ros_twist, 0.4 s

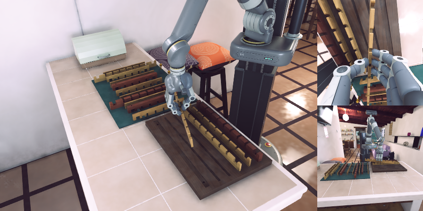R 568 -173 135, -4 3 -100, 61 -79 -5, 3, tips 0 -14 176, 30 12 178, 0 12 178, -30 12 178. Base. Camera 1379 244 794, -68 -45 -58, -51 86 -6

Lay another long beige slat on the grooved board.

twist: {linear: {x: 0.112, y: 0.204, z: -0.019}, angular: {x: 0.04, y: 0.04, z: 0.61}}
gripper: {position: 0.000}
thumb: {thumb_x: 0.000, thumb_y: 0.000, thumb_z: 0.000}
index: {index_x: 0.000, index_y: 0.000, index_z: 0.000}
middle: {middle_x: 0.000, middle_y: 0.000, middle_z: 0.000}
ring: {ring_x: 0.000, ring_y: 0.000, ring_z: 0.000}
cmd_vel: {linear: {x: 0.000, y: 0.000}, angular: {z: 0.000}}
